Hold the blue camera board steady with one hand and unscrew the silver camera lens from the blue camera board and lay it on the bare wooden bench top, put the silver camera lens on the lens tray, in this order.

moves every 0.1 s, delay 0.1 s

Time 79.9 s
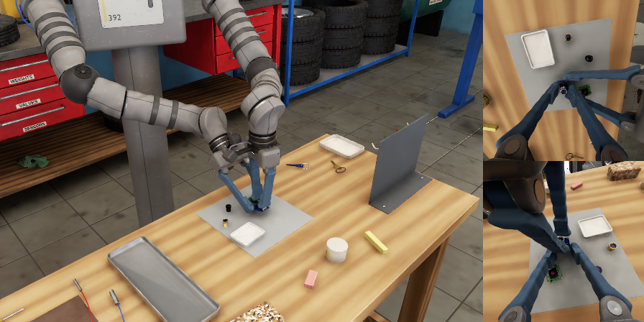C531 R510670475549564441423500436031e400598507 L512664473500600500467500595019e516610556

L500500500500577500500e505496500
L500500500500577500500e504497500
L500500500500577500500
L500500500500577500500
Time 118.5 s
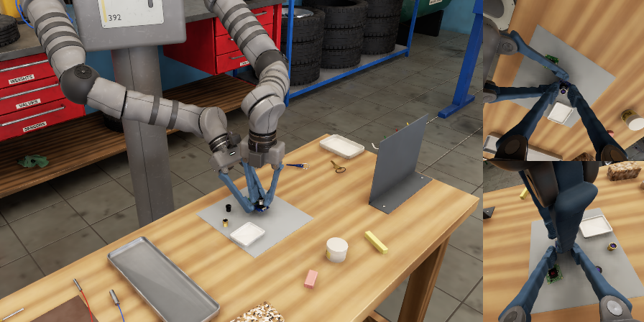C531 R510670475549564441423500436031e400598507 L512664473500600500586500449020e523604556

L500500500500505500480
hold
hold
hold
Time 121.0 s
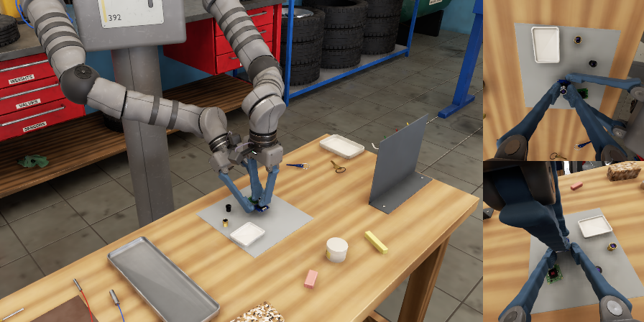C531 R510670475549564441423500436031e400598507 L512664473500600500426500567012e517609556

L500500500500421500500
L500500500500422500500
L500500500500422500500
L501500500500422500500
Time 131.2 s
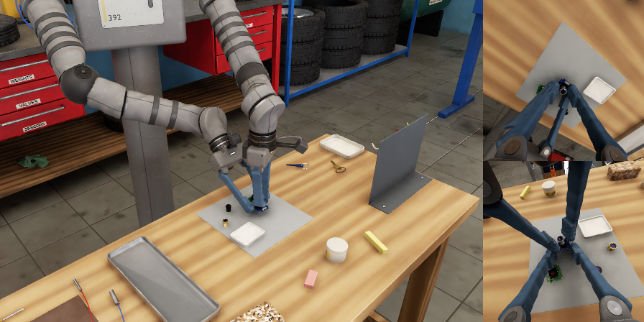C531 R510670475549564441423500436031e400598507 L512664473500600500449500414020e511613555

L500500500500573500500
L500500500500573500500
L500500500501573500500
L500500500501573500500
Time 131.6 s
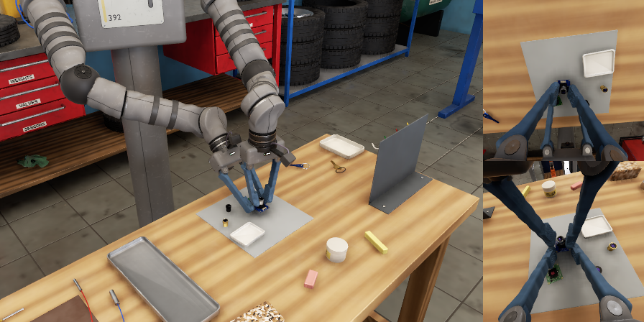C531 R510670475549564441423500436031e400598507 L512664473501600500406500465020e514611556

L500500500501574500500
L500500500500574501500
L500500501500574501500
L501500500500573501500
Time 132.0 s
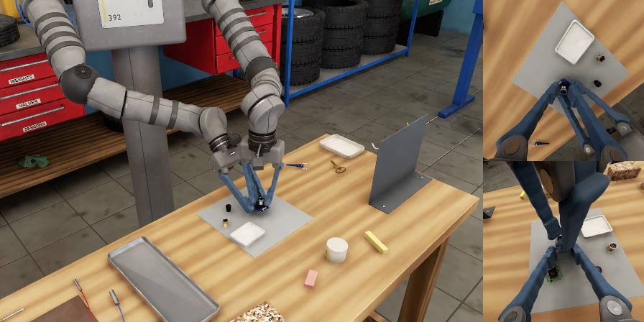C531 R510670475549564441423500436031e400598507 L512664473500600500413500549020e517609556

L500500500500573500500
L500500500500570500500
L500500500500552500500
L500500500500531500500
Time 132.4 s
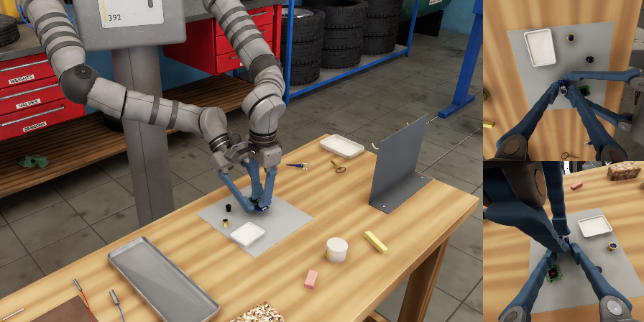C531 R510670475549564441423500436031e400598507 L512664473500600500470500595020e519607556

L500500500
L500500500500505500480
hold
hold
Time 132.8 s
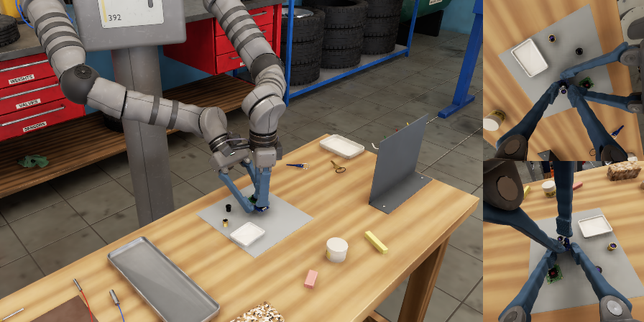C531 R510670475549564441423500436031e400598507 L512664473500600500488500599020e520607555

hold
hold
hold
hold
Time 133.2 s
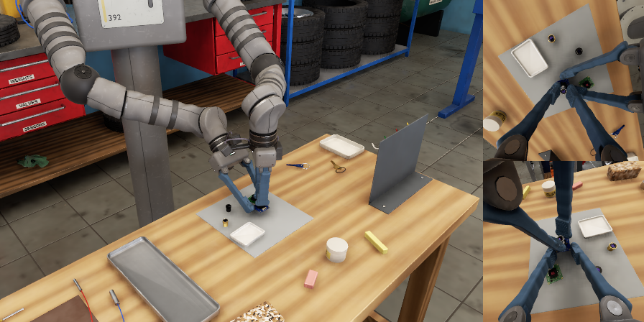C531 R510670475549564441423500436031e400598507 L512664473500600500488500599012e520607555

hold
L500500500500478500500e496504501
L500500500500457500500
L500500500500439500500
L500500500500431500500
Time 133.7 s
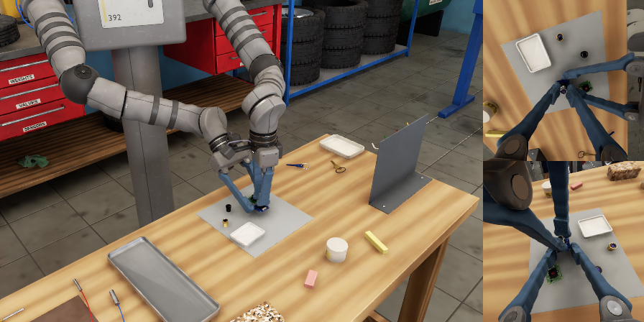C531 R510670475549564441423500436031e400598507 L512664473500600500465500594012e519608556

L500500500500428500500
L500500500500427500500
L500500500500427500500
L500500500500427499500e491507500
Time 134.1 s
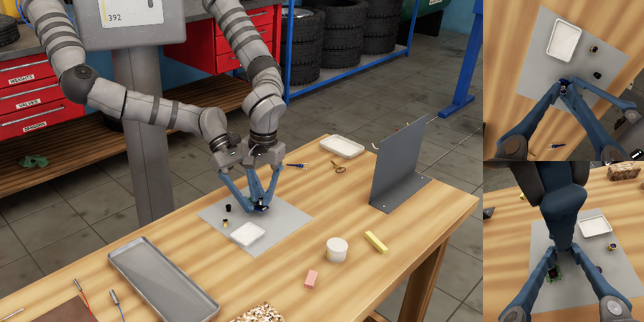C531 R510670475549564441423500436031e400598507 L512664473500600500407499536012e517609556

L500500500500427499500e489507500
L500500500500426499500
L500500500500426500500
L500500500500426500500
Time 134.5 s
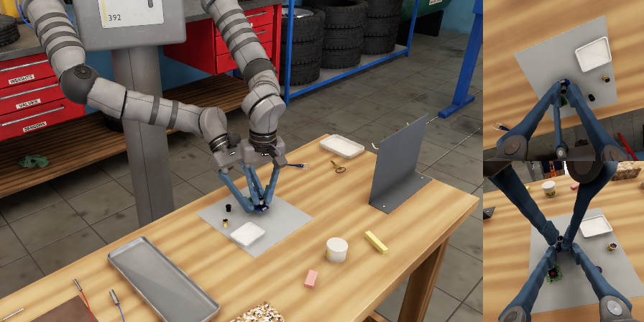C531 R510670475549564441423500436031e400598507 L512664473500600500405500470012e514611555

L500500500500427500500
L500500500500427500500
L500500500500427500500
L500500500500426500500
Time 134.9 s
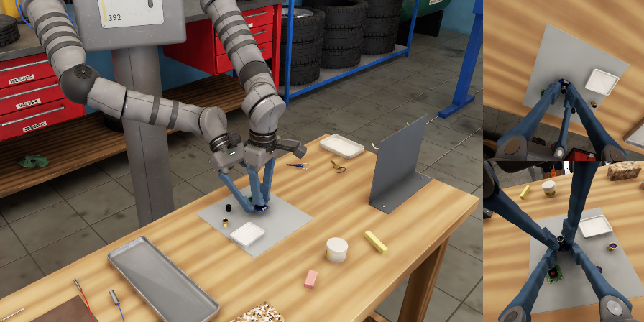C531 R510670475549564441423500436031e400598507 L512664473500600500453500412012e511612555

L500500500500426500500
L500500500500430499500
L500498500500448499500
L500497500500469499500
